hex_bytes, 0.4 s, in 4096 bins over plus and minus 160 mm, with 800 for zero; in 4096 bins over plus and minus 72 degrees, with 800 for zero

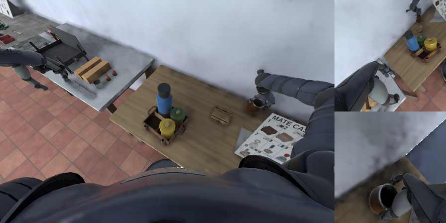R 608 617 421, 0 100 -1, 97 0 -24, 88, tips 15 -5 124, 24 98 125, 7 98 125, -10 40 66, -21 39 59. L -422 305 304, 1 100 0, -71 1 -70, 56, tips 15 -11 125, 24 -82 125, 6 -82 125, -10 -40 66, -21 -40 59. Base. Head -5 60. Camera 706, 0 87 50, 100 0 0

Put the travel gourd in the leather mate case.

7F67FF80D80080080029F7FC84C7FB7FD7BA7FB8017BE8008008008008008008008008008008008008006A1800800800800800800800800800800800800800800800800800800800800
